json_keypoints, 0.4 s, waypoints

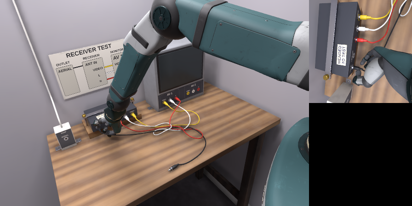R 771 -20 50, 84 32 -44, -27 -46 -85, 12, tips 17 28 107, 17 66 108, 6 44 77. Camera 151 368 568, 54 -66 -52, -80 -59 -8
{"arm": {"points": [669.7, -58.7, 102.3, 775.0, -13.1, 63.7, 766.4, -27.8, 36.5], "thumb": [17.5, 27.8, 106.5], "index": [17.4, 65.8, 107.7], "middle": [6.2, 44.1, 76.6]}}

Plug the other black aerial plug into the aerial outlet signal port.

{"arm": {"points": [574.4, -91.8, 136.4, 666.0, -27.0, 90.8, 664.4, -49.2, 67.5], "thumb": [17.5, 27.6, 106.6], "index": [17.2, 66.0, 107.5], "middle": [6.2, 44.0, 75.2]}}
